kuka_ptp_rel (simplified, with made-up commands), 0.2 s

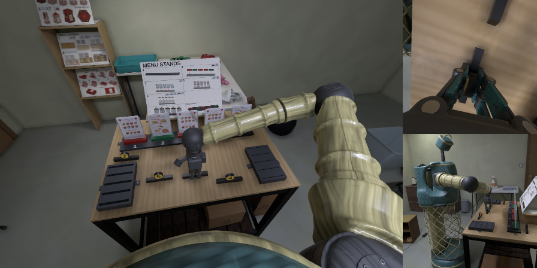R joints 92 48 70 128 79 74 0, 550 -140 -5, 0 0 -100, 99 -17 0, 15. Torso joints 685. Base. Head -19 44. Camera 128 -27 672, 68 -23 -69, -32 -95 0

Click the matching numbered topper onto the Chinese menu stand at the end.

PTP_REL {A1 1.12, A2 0.13, A3 0.43, A4 0.40, A5 1.31, A6 0.59, A7 -0.08}
GRIP(0.0)
